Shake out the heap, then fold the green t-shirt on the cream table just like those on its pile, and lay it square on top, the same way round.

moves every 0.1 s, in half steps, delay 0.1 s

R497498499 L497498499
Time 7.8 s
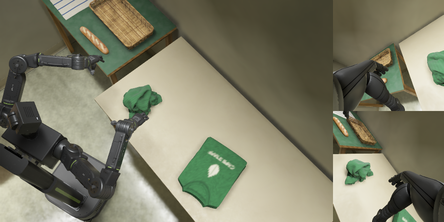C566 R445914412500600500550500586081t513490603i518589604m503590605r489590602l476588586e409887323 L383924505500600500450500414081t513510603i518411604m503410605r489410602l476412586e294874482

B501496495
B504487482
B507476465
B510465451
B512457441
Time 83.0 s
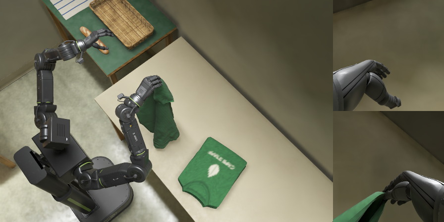C566 R475822428563545563530411533000t512538605i519544606m503543606r489538603l477540592e452879344 L417842489581557514457574448061t511498605i518424605m503424606r489424602l477426592e320887491

R497492515503508496500 L501542486479502500500
R496490514503508496500 L501544486479500500500
R497492515503510496500 L501544486478500498500t501500500
R498492517503510496500 L503546485480502497500
R498492517503510496500 L503546485480502497500
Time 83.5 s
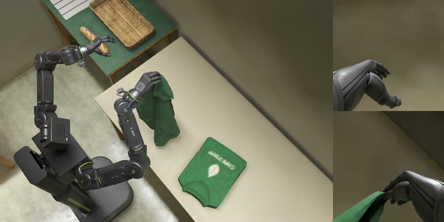C566 R475820432568543560531410530000t512538605i519544606m503543606r489538603l477540592e450877348 L417852486582557504458566437060t512497605i518424606m504424606r489424602l477425592e319892493

R496492518503508498500 L503548485481502499500
R497492515503508498500 L503546485479502500500e490516506
R497492515503508496500 L503548485479502500500
R497492515503508496500 L503546485478500498500
R495492516503508496500 L503548485480500497500
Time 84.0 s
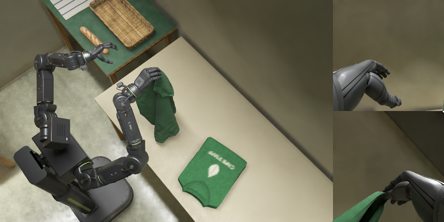C566 R475818436572540556531409526000t512538605i519544606m503543606r489538603l477540592e448875352 L418863483583556495458556428060t513497605i518424606m504424606r489424602l477425592e317896495

R496492518503510496500 L503548485480502497500
R498492517502510499500 L503548485481502499500
R498492517502510499500 L503548485479502500500
R497490515503508496500 L503546485479500500500
R499490514503508496500 L503544485478500498500
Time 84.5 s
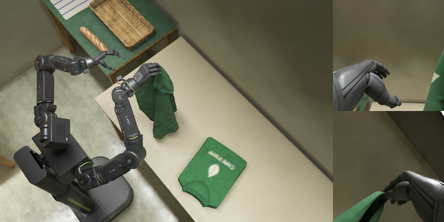C566 R475817441577539551531408523000t512538605i519544606m503543606r489538603l477540592e446873358 L420874479584553486458544421060t513497605i518424606m504424606r489424602l477425592e316901496

R499492514503508496500 L503544485480502497500
R499492514503508496500 L503544485480502497500
R497494515503508496500 L502544487479502500500e493518504
R496492514503510496500 L502544487479500500500e497514502
R498492513503510498500 L503542485481500499500e493516504
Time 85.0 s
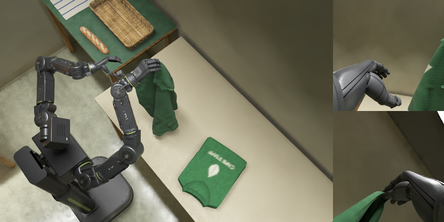C566 R476815444581536547530407520000t512539605i519544606m503543606r489538603l477540592e443872363 L420884477584549477458532415060t513497605i518424606m504424606r489424602l477425592e314905497

R498492513503508498500 L503540485480502497500
R498494513503508498500 L501538486480502497500
R498494513503508496500 L502538487478502498500
R497494511501510497500 L502536487479500500500
R499494510503510496500 L502534487479502500500
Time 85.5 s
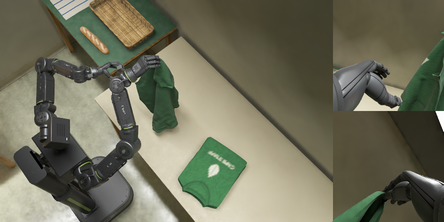C566 R476814448584534542530406516000t512539605i519544606m503543606r489538603l477540592e439870368 L421892474585543469458518411060t513497605i518424606m504424606r489424602l477425592e313910498

R498494508503508496500 L503532489480502497500
R498494508503508496500 L501530490480502497500
R499494507503508498500 L501528490480500497500
R498494505503510498500 L501524490481500499500
R497496504 L501522490481500499500
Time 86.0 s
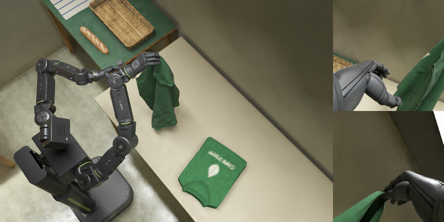C566 R476813450587532537529405512000t512539605i519544606m503543606r489538603l477540592e436870372 L422899472585537462458505410060t513497605i518424606m504424606r489424602l477425592e312914498

R497496502501506497500 L501514493486500499500
hold
hold
hold
hold
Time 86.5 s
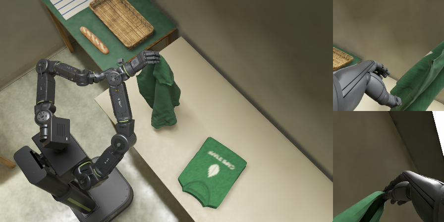C566 R476813451589530535528405512000t512539605i519544606m503543606r489538603l477540592e435869373 L422901472585534460458500409060t513497605i518424606m504424606r489424602l477425592e312915498

hold
R500500496 L500498496
R502500495 L502498495
R502500495
hold
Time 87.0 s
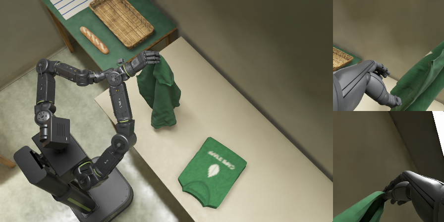C566 R476813451589530535528405512000t512539605i519544606m503543606r489538603l477540592e435869373 L422901471585534460458500409060t513497605i518424606m504424606r489424602l477425592e313915498

hold
hold
hold
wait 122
L505500493500496500500
L514502488500492496500
